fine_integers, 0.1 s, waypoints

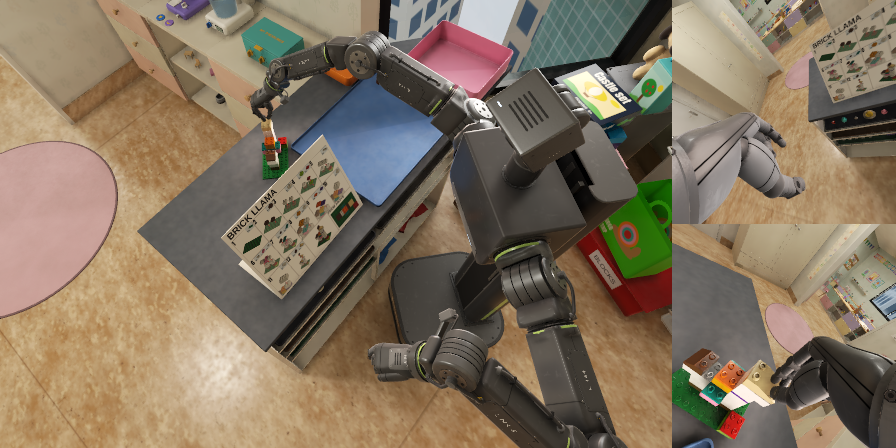R 613 -546 176, 0 1 -100, 100 -7 0, 2, tips 13 28 104, 20 42 106, 5 44 105, -8 34 55, -18 33 50. L 381 300 361, 0 0 -100, -97 26 0, 30, tips 13 -10 104, 12 -69 105, 5 -37 63, -8 -34 55, -17 -32 50. Base. Camera 454 389 1157, -2 -45 -89, -99 15 -6
61339,-54566,17566,-22961,-21375,-101,248,1265,2831,10437,1998,4229,10563,520,4449,10542,-813,3424,5538,-1799,3269,4974,38057,29986,36086,19120,-24864,24,3005,1266,-993,10419,1235,-6857,10548,536,-3659,6272,-823,-3364,5512,-1749,-3242,5005,0,0,0

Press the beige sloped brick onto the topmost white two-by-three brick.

61278,-54462,16331,-22754,-21480,-69,34,1259,3612,10446,2008,4280,10570,518,4245,10533,-816,3434,5486,-1782,3270,4978,38096,30000,36072,19117,-24863,17,3019,1209,-987,10493,1237,-6868,10549,538,-3658,6280,-825,-3368,5448,-1724,-3246,5017,-1,6,-5
